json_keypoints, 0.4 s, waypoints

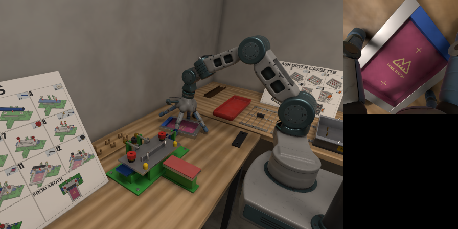R 568 -153 19, 10 2 -99, 21 -98 0, 160, tips 0 -93 157, 124 0 138, 0 93 158, -124 0 138. Base. Camera 78 683 551, 50 -75 -44, -82 -57 5
{"arm": {"points": [556.5, -155.2, 138.0, 549.9, -64.9, 18.2, 586.9, -241.5, 19.0], "thumb": [0.0, -92.9, 157.4], "index": [124.0, 0.0, 138.2], "middle": [0.0, 93.1, 157.9], "ring": [-123.9, 0.0, 138.3]}, "base": [0.0, 0.0, 0.000]}

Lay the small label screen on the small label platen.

{"arm": {"points": [556.7, -155.0, 138.2, 551.3, -70.5, 18.4, 585.9, -235.7, 19.2], "thumb": [0.0, -82.5, 157.6], "index": [123.9, 0.0, 138.6], "middle": [0.0, 84.3, 158.1], "ring": [-124.4, 0.0, 138.2]}}
